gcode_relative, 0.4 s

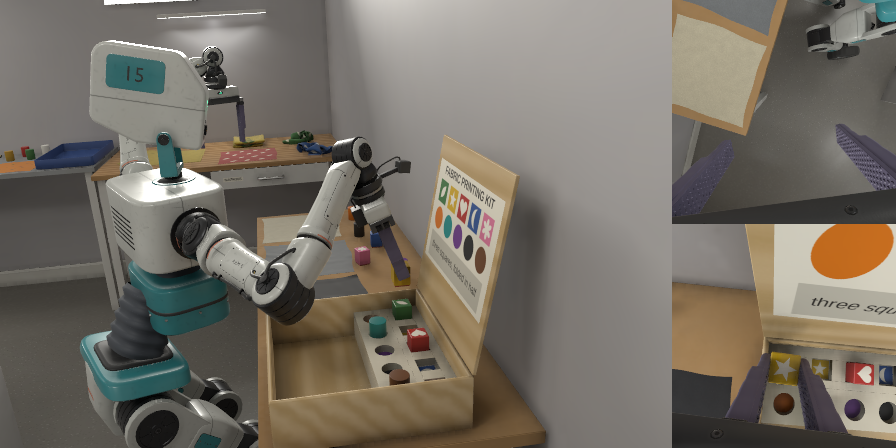R 345 -505 163, 30 -17 -94, -49 -87 0, 33. L 363 380 308, -1 0 -100, -100 0 1, 128. Base. Camera -351 -1337 642, 52 79 -33, 82 -56 -5

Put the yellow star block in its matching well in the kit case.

T1 G91 G1 X-9.2 Y-16.8 Z-0.2 A-0.3 B0.3 C0.9 S27.6
